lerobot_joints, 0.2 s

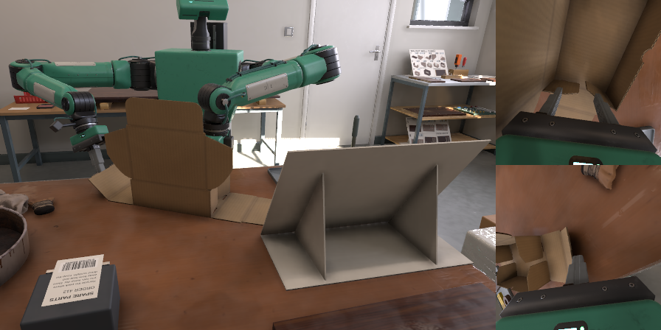R joints 95 56 -100 115 -97 54 -105, 585 -192 836, 33 37 -87, -16 -88 -44, 0. L joints 106 32 -111 87 104 -78 -42, 654 169 866, 2 -1 -100, -100 7 -2, 63. Torso joints 487. Base. Camera 1516 339 1246, -93 -9 -37, -11 99 2
{"right_j1.pos": 94.5, "right_j2.pos": 56.0, "right_j3.pos": -100.2, "right_j4.pos": 115.0, "right_j5.pos": -96.6, "right_j6.pos": 54.0, "right_j7.pos": -105.4, "right_grip.pos": 0, "left_j1.pos": 106.4, "left_j2.pos": 32.0, "left_j3.pos": -110.8, "left_j4.pos": 87.5, "left_j5.pos": 104.0, "left_j6.pos": -77.9, "left_j7.pos": -42.2, "left_grip.pos": 57, "t1.pos": 487.0, "forward.pos": 0.0, "left.pos": 0.0, "turn_left.pos": 0.0}

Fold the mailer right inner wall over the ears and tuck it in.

{"right_j1.pos": 91.5, "right_j2.pos": 54.1, "right_j3.pos": -98.5, "right_j4.pos": 112.5, "right_j5.pos": -92.7, "right_j6.pos": 49.1, "right_j7.pos": -108.0, "right_grip.pos": 0, "left_j1.pos": 105.4, "left_j2.pos": 31.8, "left_j3.pos": -111.1, "left_j4.pos": 87.0, "left_j5.pos": 104.0, "left_j6.pos": -77.5, "left_j7.pos": -42.8, "left_grip.pos": 59, "t1.pos": 486.1, "forward.pos": -0.1, "left.pos": 0.2, "turn_left.pos": 0.0}
